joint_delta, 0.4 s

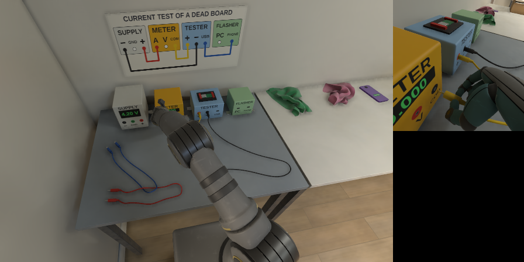R joints -29 60 -13 67 142 -45 -28, 653 107 41, 55 15 -82, 1 -98 -17, 2, tips 16 28 90, 16 47 91, 6 37 53. Torso joints 537. Base. Camera 17 145 706, 64 -12 -76, -18 -98 0

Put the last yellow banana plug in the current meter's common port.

R514519510460506485480498t501509496i501491494m500500500
